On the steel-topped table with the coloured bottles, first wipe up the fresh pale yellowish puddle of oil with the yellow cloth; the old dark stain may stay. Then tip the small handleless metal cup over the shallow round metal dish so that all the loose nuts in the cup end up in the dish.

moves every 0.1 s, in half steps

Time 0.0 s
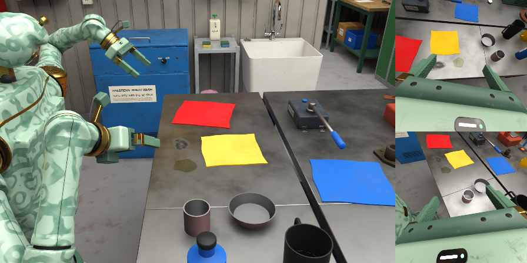C528 R462608433542556571591470470110e427633351 L451600551573566485479502402110e355589598

hold
L508508503496504499500
L521522505490510501500
L541538510482514501500
L558554515478520499496
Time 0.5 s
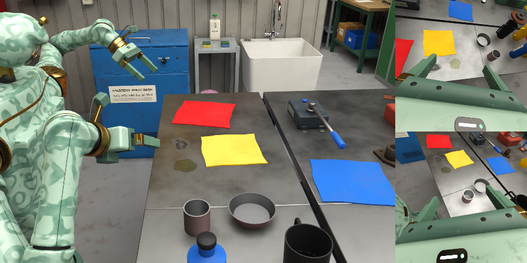C528 R462608433542556571591470470110e427634351 L458606553571565473470492405108e356590599

L568564516476520497500
L574566517477516495500
L576566517479512493500
L578566518481510489496
L578566518484504486500
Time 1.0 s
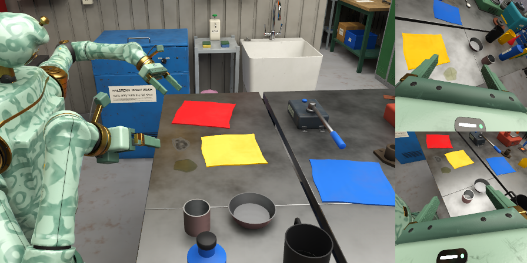C528 R462608433542556571591470470110e427634351 L478623557570552451457476413102e368595602

L578566518486500484500
L581566516488496484500
L581566516492492483497
L580566518497488481500
L580566518501484482500
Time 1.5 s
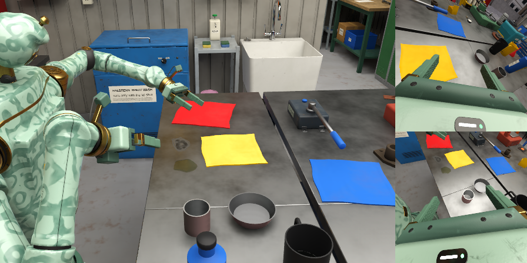C528 R462608433542556571591470470110e427633351 L500641561579537451458476413099e385602602

R498498500 L580570520504478484500
L578574520508472487496
L572572519511468494500
L564566516514466498500
L557556512516466502500
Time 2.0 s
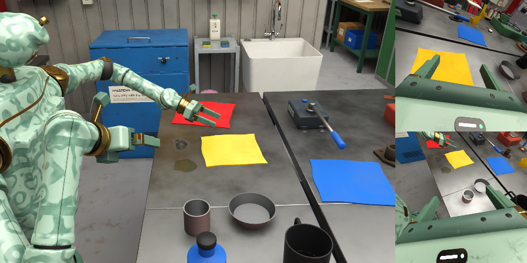C528 R462608433542556571591470470110e427633351 L519659566591534477480487403095e403611598

L545554513515466508497e565502473
L535548511514466514500e563496471
L527546508511468520500
L521538505509470522500
L516536504506472525500
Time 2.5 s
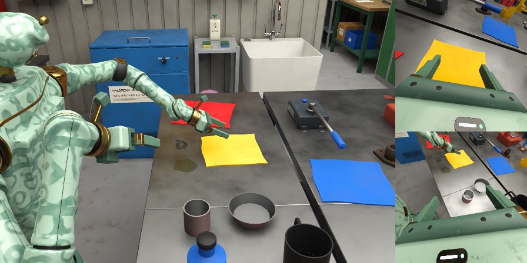C528 R462608433542556571591470470110e427633351 L528672568587549506509496401092e420610590

L510534503502474527500
L506530503500476528500
L502522500498480524500
L500514498497484518500
L500508500498490512500
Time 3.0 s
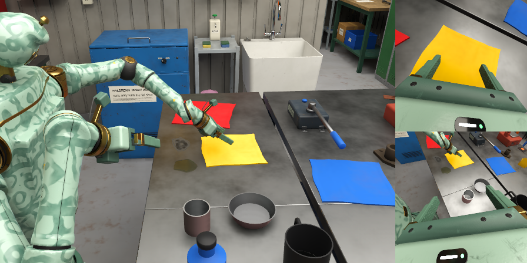C528 R462608433542556571591470470110e427633351 L529679569572566520528500404092e430606582

hold
hold
hold
L498498498
L502504498
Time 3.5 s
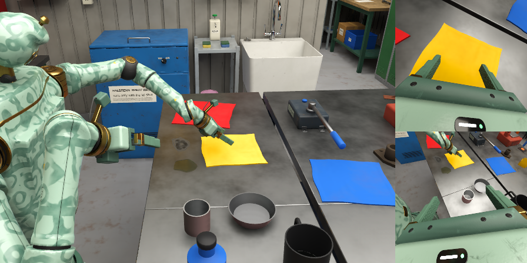C528 R462608433542556571591470470110e427633351 L529679569571567521528500404092e431606582

L514524498
L525544496
L525552496
L519546497
L508534497
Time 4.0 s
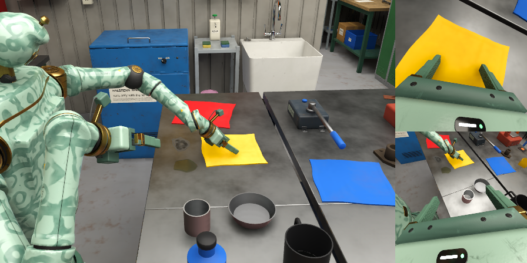C528 R462608433542556571591470470110e427633351 L534690568571567521528500404092e437613575

L500522500
L498512500
L498510500500500500497
L498510500502500502490
L498510500502500502490
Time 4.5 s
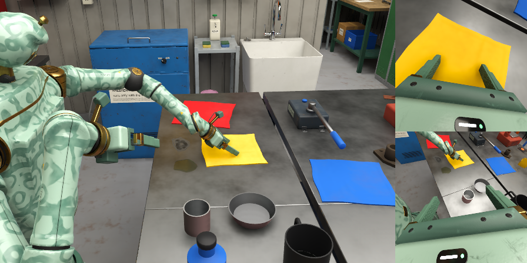C528 R462608433542556571591470470110e427633351 L535691568572566521529500404092e437615574

L498510500500500502490
hold
L498510502502500502493
hold
L498510502499500504490
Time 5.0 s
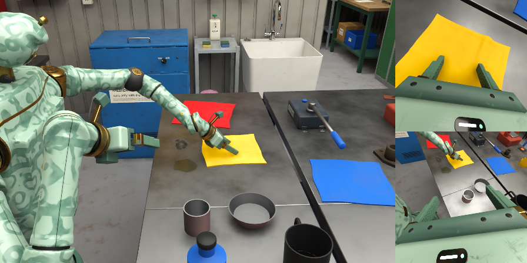C528 R462608433542556571591470470110e427633351 L535691568572566521529500404067e437615574

L498510502499500504490
L498510502502500502490
L498510502502500502490
L498510502500500502503
hold
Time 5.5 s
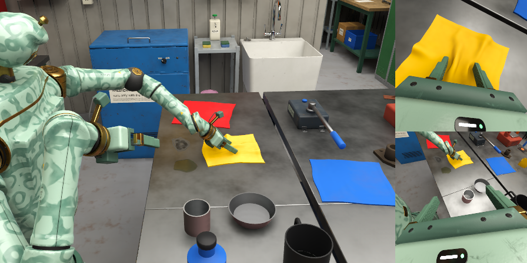C528 R462608433542556572591470470110e427633351 L535691568572566521528499404060e437615574

L498510502500500502490
L496510501500500502490
L496510501502500502490
L498510502501500504490
hold
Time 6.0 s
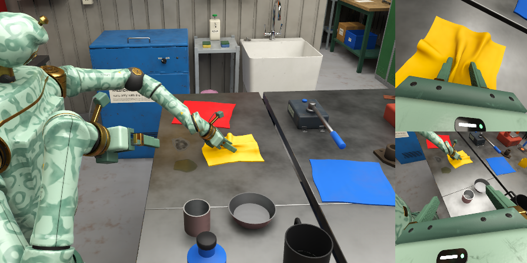C528 R462608433542556572591470470110e427633351 L535691568572566521528500404040e437615574

L498510502500500502500
L498510502500500502490
L498510502500500502490
L498510502500500502492
hold
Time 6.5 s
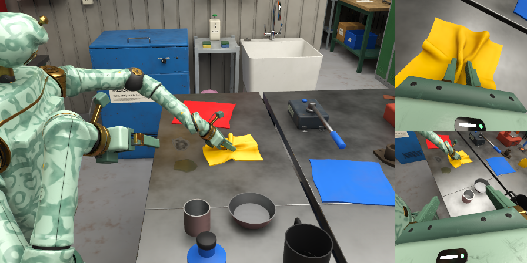C528 R462608433542556571591470470110e427633351 L535691568572566521528500404022e437615574

L496510501500500502490
L498510502500500502490
L498510502500500502494
L496510501500500502494
hold
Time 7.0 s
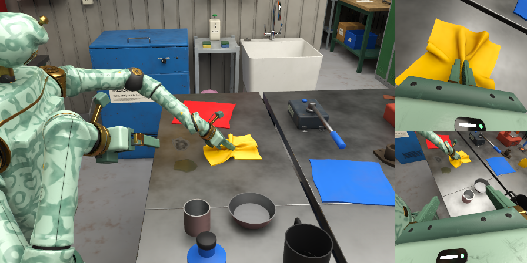C528 R462608433542556571591470470110e427633351 L535691568572566521528500404008e437615574

hold
hold
L498510500
hold
hold
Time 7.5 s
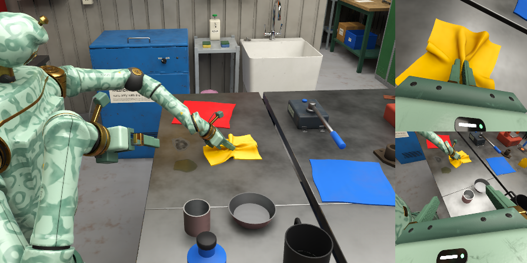C528 R462608433542556571591470470110e427633351 L535691568572566521528500404008e437615574

hold
hold
hold
hold
hold
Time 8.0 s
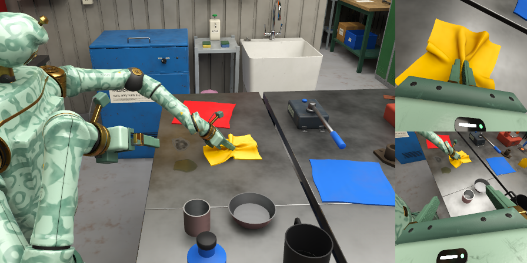C528 R462608433542556572591470470110e427633351 L535691568572566521528500404008e437615574

hold
hold
hold
hold
hold
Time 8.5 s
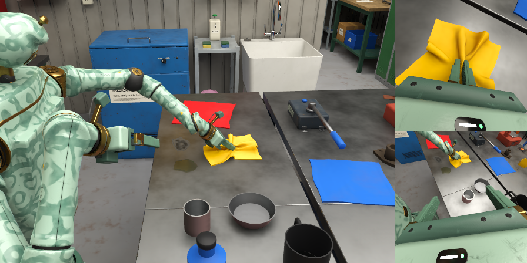C528 R462608433542556572591470470110e427633351 L535691568572566521528500404008e437615574

hold
hold
hold
hold
hold
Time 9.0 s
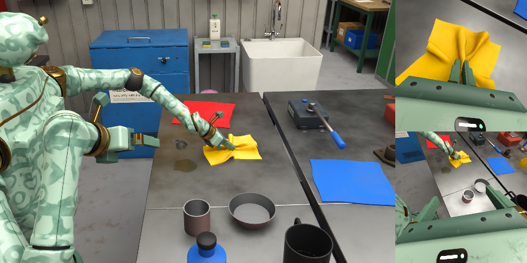C528 R462608433542556572591470470110e427633351 L535691568572566521528500404008e437615574

hold
hold
hold
hold
hold
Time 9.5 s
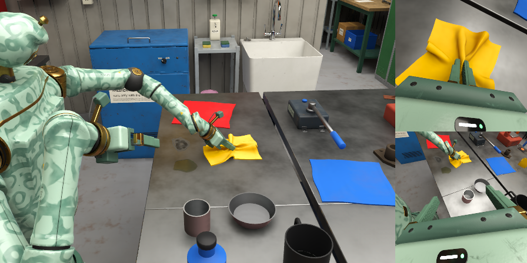C528 R462608433542556571591470470110e427633351 L535691568572566521528500404008e437615574

hold
hold
hold
hold
hold
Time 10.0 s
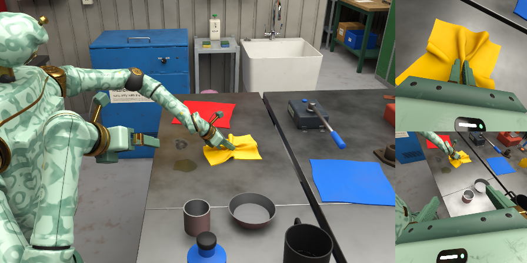C528 R462608433542556571591470470110e427633351 L535691568572566521528500404008e437615574

hold
hold
hold
hold
hold
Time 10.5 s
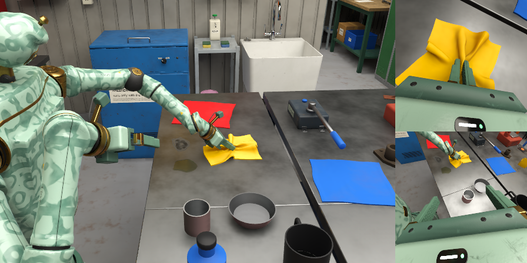C528 R462608433542556571591470470110e427633351 L535691568572566521528500404008e437615574

hold
hold
hold
hold
hold
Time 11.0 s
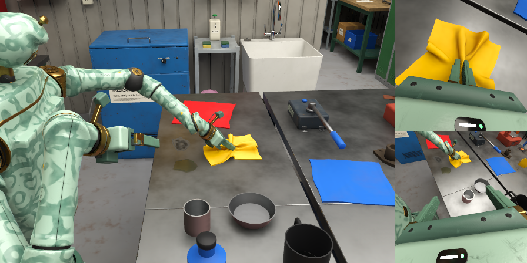C528 R462608433542556571591470470110e427633351 L535691568572566521528500404008e437615574

hold
hold
hold
hold
hold
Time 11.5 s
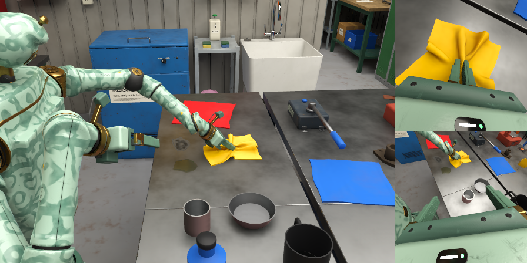C528 R462608433542556571591470470110e427633351 L535691568572566521528500404008e437615574

hold
hold
L486490496
L473472490e484470526
L456456485500502502500e476460537
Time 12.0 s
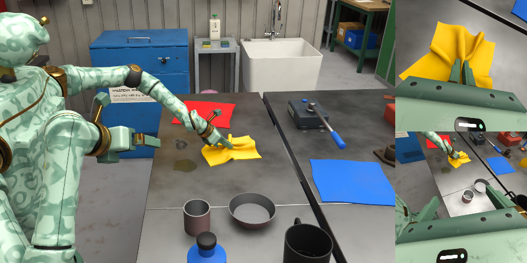C528 R463608433542556571591470470110e427633351 L531687566572566521528500404008e435612576

L439458477499504504500e463464543
L423478471499506506500e455478544
L414500469499508506500e456490540
L410512467497508506500
L408516466497510508500
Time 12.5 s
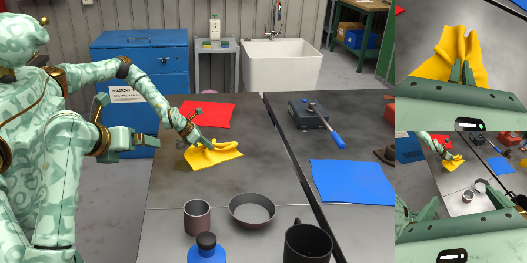C528 R462608433542556572591470470110e427633351 L509685558570570516522500402007e424607587

L408516466499510508500
L416514467499508506500
L433512474499506506500
L454508483499506504500
L475504490
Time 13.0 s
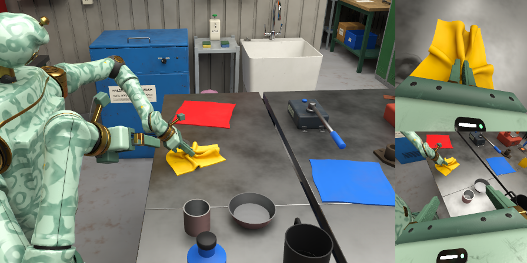C528 R462608433542556572591470470110e427633351 L492688552567573511516500401007e416608593

hold
hold
hold
L479516493
L458530486
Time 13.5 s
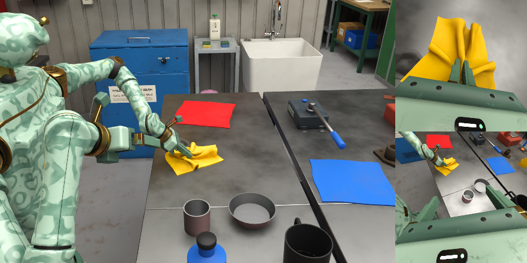C528 R462608433542556571591470470110e427633351 L489690551567573511516500401007e415609593

L439522475
L433508462
L446508441e518514488
L471508425
L508508420
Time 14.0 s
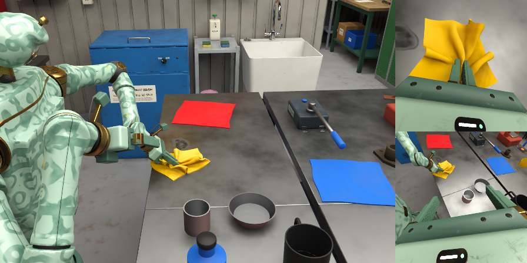C528 R462608433542556571591470470110e427633351 L477691537568572511516500401007e417614591

L537508429
L564508453
L576508481
L574508517
L564508548
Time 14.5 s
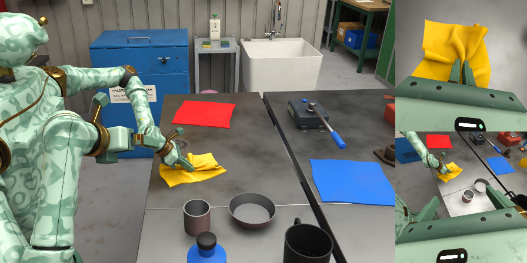C528 R462608433542556571591470470110e427633351 L494691532568573511516500401007e429615582

L538508574
L504508583
L469508574e449482541
L443508556
R500500500 L428508524
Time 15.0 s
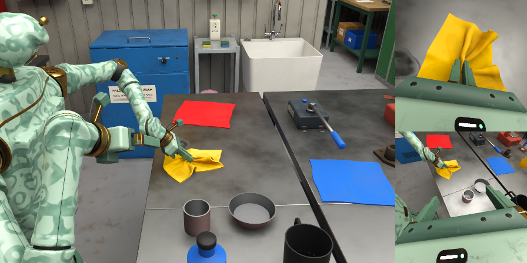C528 R462608433542556572591470470110e427633351 L489691548568573510515500401007e419611591

L426508493
L441508463
L464508442
L493508434
L521508440
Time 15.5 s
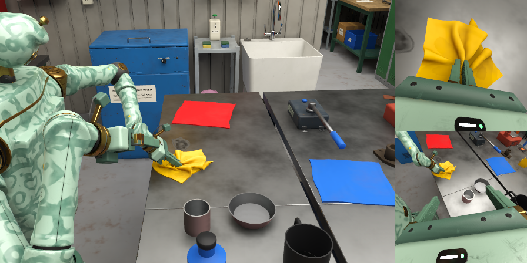C528 R462608433542556571591470470110e427633351 L480691536568572511516500401007e419615590

L543508458
L554508480
L553508508
R502500502 L546508531e506484499
L528508545
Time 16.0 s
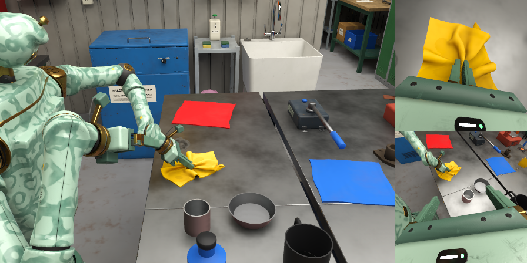C528 R462608433542556571591470470110e427633351 L492691536568573511515500401007e426614585

L507508550
L485508548
L470508538
L461508518
L459508502
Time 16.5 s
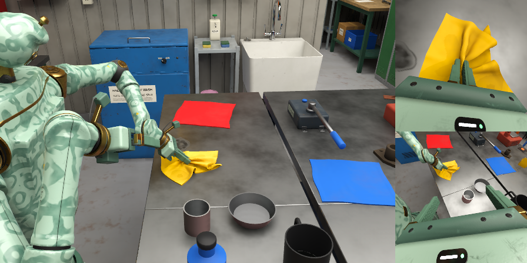C528 R462608433542556572591470470110e427633351 L487691544568572510515500401007e419612590

L466508485
L478508472
L495508467
L511508467
L523508479
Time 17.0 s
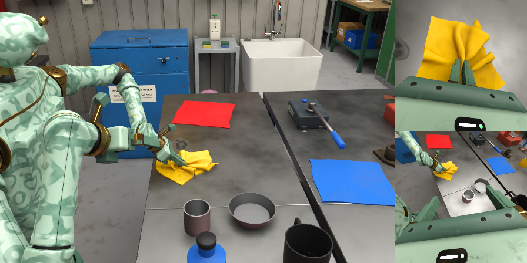C528 R462608433542556571591470470110e427633351 L485691537568573511516500401007e421614588

L527508494
L520508501
hold
hold
hold
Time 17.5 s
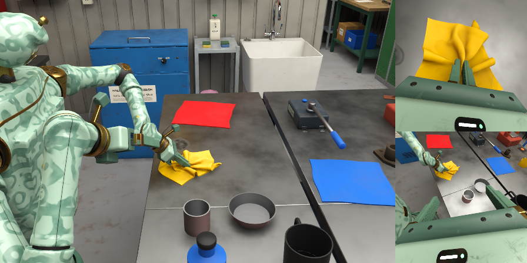C528 R462608433542556571591470470110e427633351 L488691536568573511515500401007e423614587

L516490513
L535474523
L555466538500498500500
L568468548500496498500e506472501
L577478556501494496500e513480494
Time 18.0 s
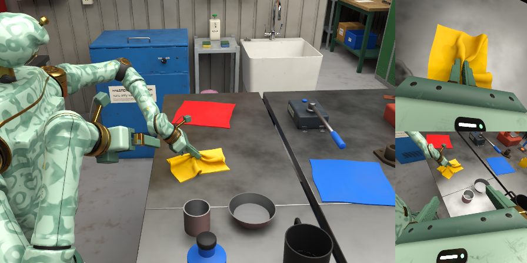C528 R462608433542556571591470470110e427633351 L501685545568573512517500402007e424609588

L582490559501492494500e518488488
L584496561501492494500
L584496563503492494500
L584496563503492494500
L580498560501492494500
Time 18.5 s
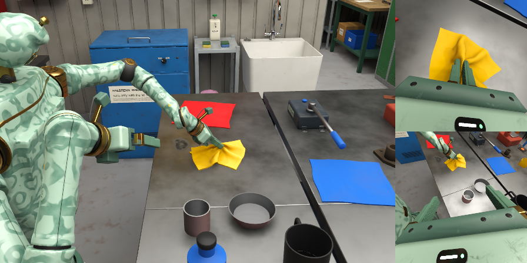C528 R462608433542556571591470470110e427633351 L524684562570569518525500403007e430608583

L577504556501494494500
L566514548503494494500
L545522535
L527526522
L513518510
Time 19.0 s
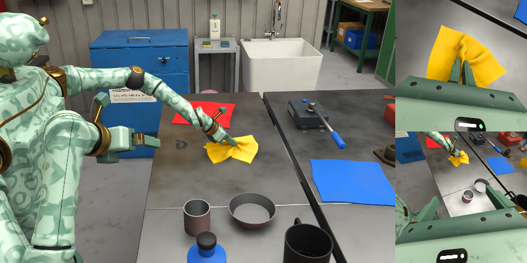C528 R462608433542556571591470470110e427633351 L538689571571567521528500404007e438613573

hold
hold
hold
L498500502500500500540
L498500502500500500540
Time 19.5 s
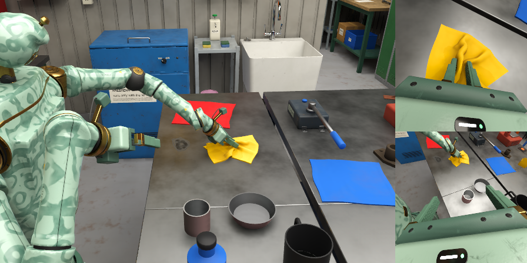C528 R462608433542556571591470470110e427633351 L538689571571567521528500404038e438614573

L500500500500500500533
hold
hold
L498498500
L496484497500500500506
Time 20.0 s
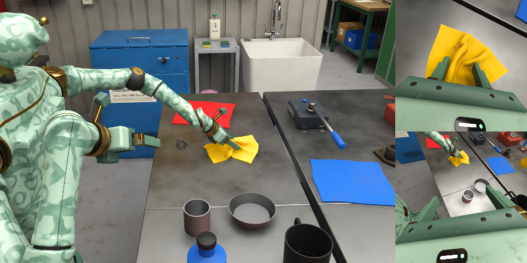C528 R462608433542556571591470470110e427633351 L538689571571567521528500404061e438614573

L495458491
L493432479500500500511
L487414462500502500500
L478416440500506500507
L472438417500510500500e490460513
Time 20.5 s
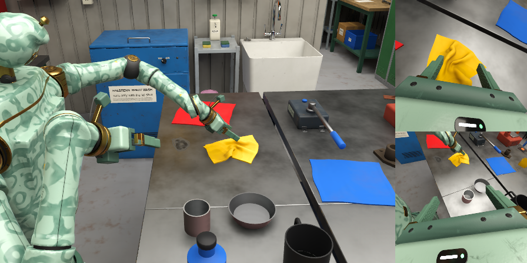C528 R462608433542556572591470470110e427633351 L534670561572567519525500403079e435604578

L466466402498514498504e500476502
L463486392498516498500
L462498389500518500503
L462500389500518500500
L462500389500516498504
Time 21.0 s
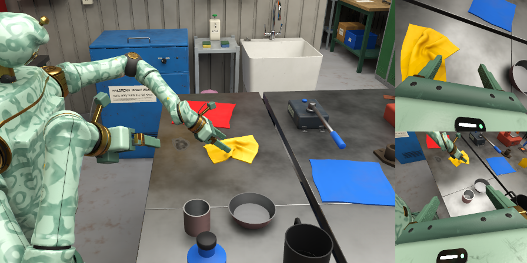C528 R462608433542556571591470470110e427633351 L524667533575566508510500401090e436601577

L462500389500516498500
L462502389500518500504
L461500391498518500500
L460500389498518498503e531504456
L460500389500518498500
